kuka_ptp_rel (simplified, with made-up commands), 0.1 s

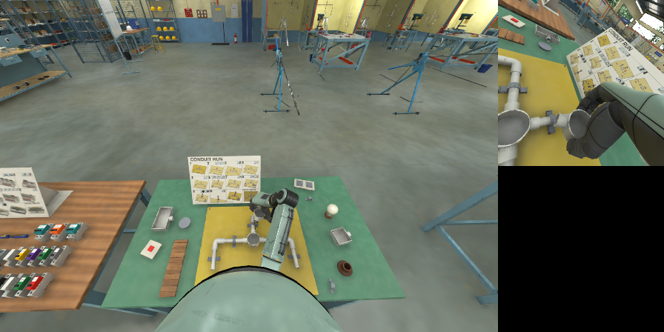R joints 21 11 99 34 -94 -62, 567 -58 85, 0 -1 -100, 67 74 -1, 59, tips 20 16 149, 31 93 150, 8 94 150, -13 51 67. Torso joints 780. Base. Head 0 45. Camera 110 0 891, 71 0 -71, 0 -100 0

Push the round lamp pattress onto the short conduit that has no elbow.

PTP_REL {A1 -1.27, A2 2.85, A3 -4.78, A4 0.65, A5 -0.21, A6 -3.75}
GRIP(44.4)
